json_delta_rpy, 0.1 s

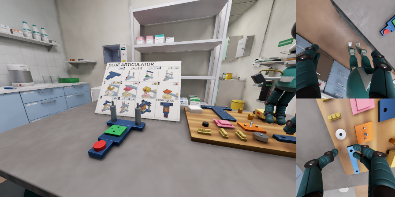R 266 -467 74, 1 1 -100, 62 -79 0, 36, tips 0 -27 145, 12 26 146, -12 26 146. L 398 227 232, 0 0 -100, 0 -100 0, 126, tips 0 75 145, 12 -74 147, -12 -74 147. Base. Head -24 14. Camera 192 -38 205, 88 -39 -25, -41 -91 0

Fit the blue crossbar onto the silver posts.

{"right": {"position": {"x": -10.1, "y": -18.3, "z": -0.6}, "rotation": {"roll": -0.1, "pitch": 0.1, "yaw": 3.7}}}
